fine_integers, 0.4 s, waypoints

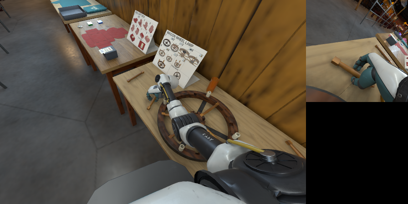R 601 -224 815, 0 0 -100, 70 71 0, 27, tips 15 26 124, 24 68 125, 7 68 125, -10 40 66, -21 39 59. Base. Camera 68 -29 1503, 58 -21 -78, -34 -94 0
60124,-22353,81470,-11946,-29010,-52,2689,1464,2576,12418,2390,6761,12506,668,6768,12499,-985,4012,6587,-2109,3941,5909,0,0,0

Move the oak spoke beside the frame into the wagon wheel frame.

60052,-22378,81479,-11950,-29007,-55,1812,1467,3075,12419,2390,6361,12506,668,6368,12499,-991,3972,6510,-2126,3943,5893,-1,1,1
